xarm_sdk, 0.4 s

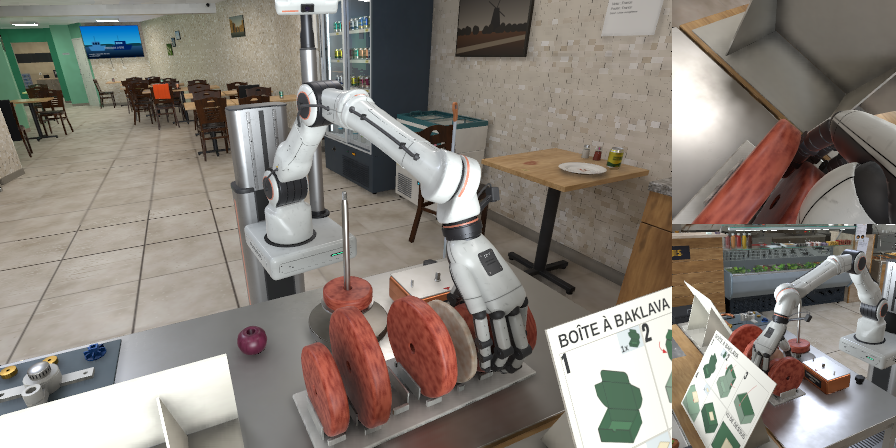R 767 101 85, -25 3 -97, 97 7 -25, 107, tips 23 3 178, 30 120 179, 6 143 177, -19 131 173, -39 134 152. Camera 1181 -394 571, -82 41 -40, 46 88 -4
arm.set_servo_cartesian([767.2, 100.7, 85.5, -165.7, -2.8, 93.2])
arm.set_gripper_position(669)
arm.move_thumb(22.7, 2.9, 177.6)
arm.move_index(29.8, 119.5, 179.3)
arm.move_middle(5.5, 143.3, 177.4)
arm.move_ring(-19.0, 130.8, 172.7)
arm.move_little(-39.5, 133.6, 152.2)

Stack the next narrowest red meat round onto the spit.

arm.set_servo_cartesian([784.3, 99.7, 152.1, -166.1, -2.9, 93.2])
arm.set_gripper_position(574)
arm.move_thumb(20.7, 30.8, 177.1)
arm.move_index(28.8, 116.6, 179.3)
arm.move_middle(6.5, 120.6, 177.4)
arm.move_ring(-17.0, 125.1, 172.7)
arm.move_little(-39.5, 131.6, 153.2)
